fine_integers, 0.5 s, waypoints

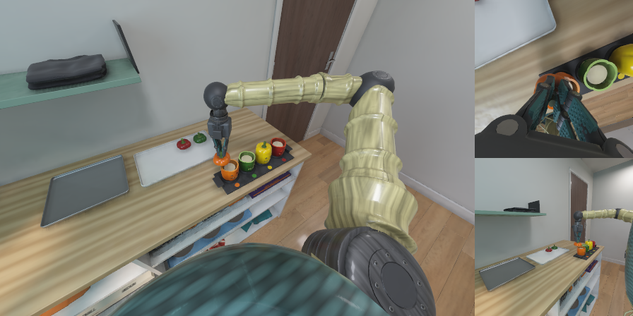R 588 -226 978, 1 0 -100, -60 -80 0, 11. Base. Head -29 45. Camera 121 -40 1432, 61 -34 -71, -49 -87 0
58765,-22626,97800,-29808,9868,-94,1053,0,0,0,-5090,7926

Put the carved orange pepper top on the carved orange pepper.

56434,-25034,96470,-29454,11011,26,733,-6,0,-5,-5086,7926
